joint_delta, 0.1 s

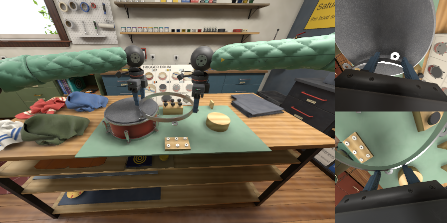R joints 121 43 -105 120 -68 85 -4, 625 -125 151, 0 -1 -100, 97 -23 0, 60. L joints 108 46 -92 113 105 -95 -34, 685 155 152, 0 1 -100, 98 -22 0, 61. Torso joints 482. Base. Head 1 32. Camera 152 1 422, 84 1 -54, 2 -100 0

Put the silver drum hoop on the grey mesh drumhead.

R497443509488508478566499 L496540502495494492427499 B500500500 E501500
